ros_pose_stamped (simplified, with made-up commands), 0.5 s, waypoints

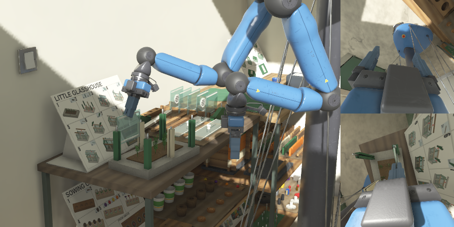R 591 51 190, 25 43 -87, 86 -51 -1, 3. L 212 251 134, 0 0 -100, 0 -100 0, 94. Base. Camera 301 1917 734, 7 -96 -28, -100 -7 1
right_pose: {position: {x: 0.5907, y: 0.0508, z: 0.1900}, orientation: {x: -0.841, y: -0.476, z: -0.221, w: 0.130}}
right_gripper: {position: 0.0030}
left_pose: {position: {x: 0.2115, y: 0.2509, z: 0.1342}, orientation: {x: 1.000, y: -0.001, z: 0.000, w: 0.000}}
left_gripper: {position: 0.0940}
base: {forward: 0.0000, left: 0.0000, turn_left: 0.000}

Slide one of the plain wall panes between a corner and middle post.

right_pose: {position: {x: 0.5901, y: 0.0508, z: 0.1370}, orientation: {x: -0.841, y: -0.476, z: -0.221, w: 0.130}}
right_gripper: {position: 0.0004}
left_pose: {position: {x: 0.2115, y: 0.2509, z: 0.1343}, orientation: {x: 1.000, y: -0.001, z: 0.000, w: 0.000}}
base: {forward: -0.0002, left: 0.0000, turn_left: 0.000}
